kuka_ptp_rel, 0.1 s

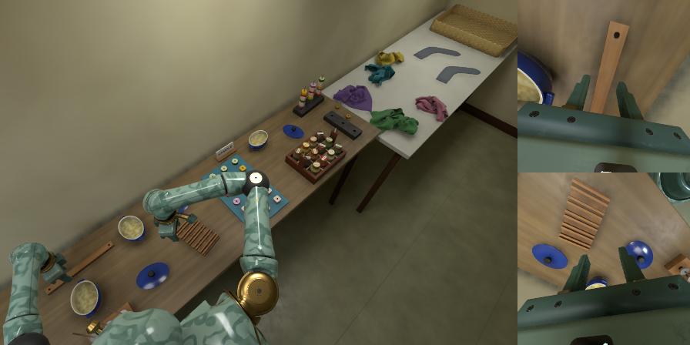R joints 107 47 -93 115 134 -112 53, 434 -195 1045, 0 -1 -100, -78 63 -1, 48. L joints 80 10 -62 34 95 -108 -32, 646 194 896, 0 1 -100, 100 5 0, 44. Torso joints 327. Base. Camera -35 -131 1958, 41 -41 -82, -68 -73 2

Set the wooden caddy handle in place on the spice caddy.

L: PTP_REL {A1 -0.08, A2 -0.29, A3 0.00, A4 -0.62, A5 -0.32, A6 0.50, A7 -0.48}
